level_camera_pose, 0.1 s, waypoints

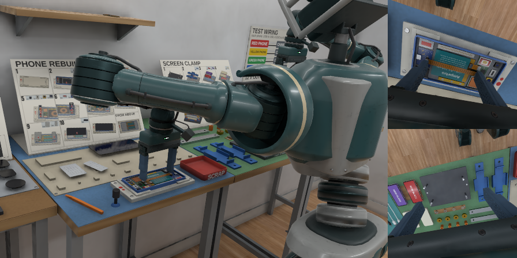R 343 189 1204, 0 100 0, -74 0 -67, 110. L -53 425 891, 0 100 0, -69 0 -72, 86. Base. Camera 460, 4 31 95, 99 -11 0
R586547551500600500426500433110 L487606473500600500431500428086 B500500500

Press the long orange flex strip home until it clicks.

L487607473500600500426499433086
